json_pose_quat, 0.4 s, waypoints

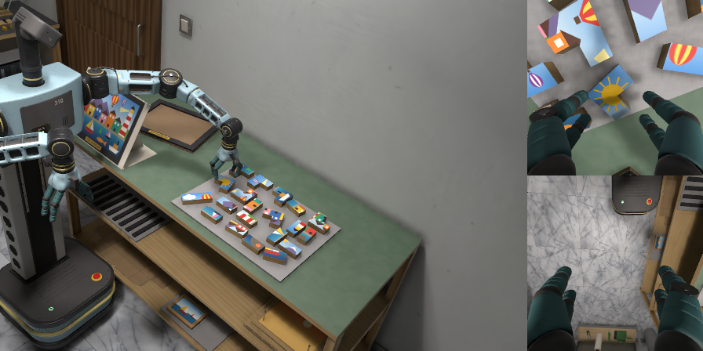R 461 -191 290, 0 0 -100, 0 100 0, 112, tips 19 -66 131, 19 66 131, -19 66 131, -19 -66 131. L 526 497 78, -1 0 -100, -50 -87 1, 72, tips 19 44 131, 19 -43 131, -19 -43 131, -19 43 131. Base. Camera 1455 -839 1301, -39 70 -59, 81 57 15
{"right": {"position": [0.461, -0.191, 0.290], "rotation": [0.001, 0.000, -1.000, 0.000], "gripper": 0.112, "thumb": [0.019, -0.066, 0.131], "index": [0.019, 0.066, 0.131], "middle": [-0.019, 0.066, 0.131], "ring": [-0.019, -0.066, 0.131]}, "left": {"position": [0.526, 0.497, 0.078], "rotation": [0.003, 0.967, -0.256, -0.006], "gripper": 0.072, "thumb": [0.019, 0.044, 0.131], "index": [0.019, -0.043, 0.131], "middle": [-0.019, -0.043, 0.131], "ring": [-0.019, 0.043, 0.131]}, "base": [0.000, 0.000, 0.000]}

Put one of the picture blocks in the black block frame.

{"right": {"position": [0.461, -0.192, 0.290], "rotation": [0.000, 0.000, -1.000, 0.000]}, "left": {"position": [0.528, 0.501, 0.063], "rotation": [-0.001, 0.963, -0.271, 0.001], "gripper": 0.074, "thumb": [0.019, 0.045, 0.131], "index": [0.019, -0.044, 0.131], "middle": [-0.019, -0.044, 0.131], "ring": [-0.019, 0.044, 0.131]}, "base": [0.000, 0.000, -0.001]}
